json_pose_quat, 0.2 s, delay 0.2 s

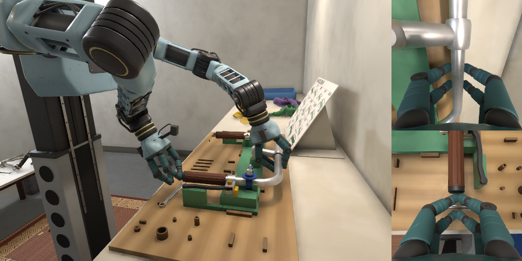R 305 -65 63, 50 -1 -87, -1 -100 1, 0, tips 18 -2 130, 19 7 130, -19 5 131, -19 -4 131. L 580 65 67, 38 0 -93, 93 -1 38, 15, tips 18 16 130, 19 -15 130, -19 -14 130, -19 16 130. Base. Camera 565 -635 364, -30 92 -26, 95 30 -6
{"right": {"position": [0.305, -0.065, 0.063], "rotation": [0.005, 0.966, -0.002, 0.257], "gripper": 0.000, "thumb": [0.018, -0.002, 0.130], "index": [0.019, 0.007, 0.130], "middle": [-0.019, 0.005, 0.131], "ring": [-0.019, -0.004, 0.131]}, "left": {"position": [0.580, 0.065, 0.067], "rotation": [0.136, 0.698, 0.690, 0.136], "gripper": 0.015, "thumb": [0.018, 0.016, 0.130], "index": [0.019, -0.015, 0.130], "middle": [-0.019, -0.014, 0.130], "ring": [-0.019, 0.016, 0.130]}, "base": [0.000, 0.000, 0.000]}

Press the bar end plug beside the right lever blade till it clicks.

{"right": {"position": [0.310, -0.064, 0.062], "rotation": [0.004, 0.966, -0.001, 0.260], "thumb": [0.019, 0.024, 0.110], "index": [0.019, -0.033, 0.096], "middle": [-0.019, -0.035, 0.095], "ring": [-0.019, 0.036, 0.094]}, "left": {"position": [0.580, 0.064, 0.066], "rotation": [0.136, 0.699, 0.689, 0.133], "gripper": 0.000, "thumb": [0.018, -0.004, 0.122], "index": [0.019, 0.016, 0.112], "middle": [-0.019, 0.020, 0.106], "ring": [-0.019, -0.020, 0.107]}}
